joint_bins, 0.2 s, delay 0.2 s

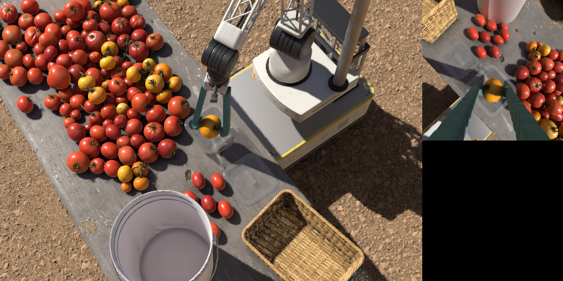R joints -21 -2 123 -5 50 -17, 581 170 117, 16 -1 -99, 64 -76 11, 77. Torso joints 159. Camera 974 955 1895, -18 -38 -91, -82 56 -7

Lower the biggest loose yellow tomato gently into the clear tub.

128 131 133 127 121 129 98 128
